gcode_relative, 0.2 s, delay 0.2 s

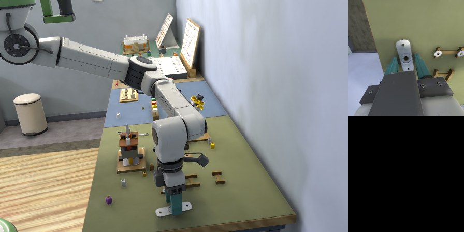R 732 -267 21, 0 0 -100, -18 98 0, 47. Base. Camera 688 -992 608, 8 91 -40, 99 -11 -6

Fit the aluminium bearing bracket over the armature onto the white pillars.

G91 G1 X0.2 Y-0.1 Z0.6 A0.0 B0.0 C0.0 S6.9
